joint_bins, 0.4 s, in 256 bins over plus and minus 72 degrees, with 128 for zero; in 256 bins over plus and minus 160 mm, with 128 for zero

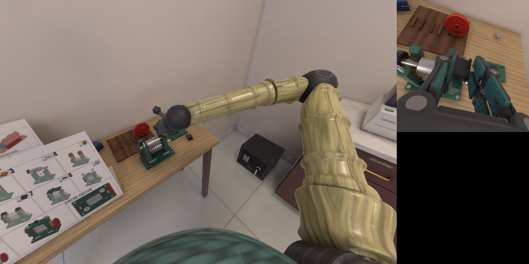R joints 108 38 79 132 52 64 80, 659 43 959, 67 35 -65, 46 -89 0, 29. Torso joints 502. Camera 133 -20 1360, 74 -17 -65, -23 -97 0

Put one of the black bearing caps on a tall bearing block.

126 128 127 128 125 128 130 43 128
